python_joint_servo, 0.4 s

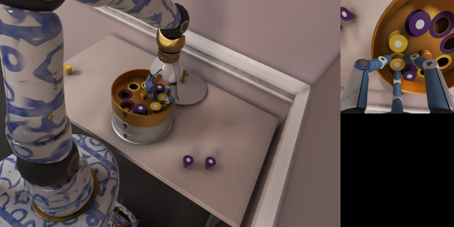R joints -20 8 -31 118 2 56 -77, 416 -63 136, -1 -3 -100, 43 90 -3, 31, tips 0 -23 146, 21 12 147, -21 12 146. Torso joints 449. Base. Camera -44 -277 664, 60 23 -77, 51 -85 14
arm.servo_j([-0.349, 0.136, -0.539, 2.052, 0.042, 0.981, -1.336])
arm.gripper.move(0.031)
arm.move_thumb(0.000, -0.023, 0.146)
arm.move_index(0.021, 0.012, 0.147)
arm.move_middle(-0.021, 0.012, 0.146)
torso.move(0.449)
base.move(0.000, 0.000, 0.000)

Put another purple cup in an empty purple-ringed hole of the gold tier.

arm.servo_j([-0.349, 0.135, -0.538, 2.054, 0.042, 0.978, -1.336])
arm.gripper.move(0.036)
arm.move_thumb(0.000, -0.026, 0.146)
arm.move_index(0.022, 0.013, 0.147)
arm.move_middle(-0.023, 0.013, 0.146)
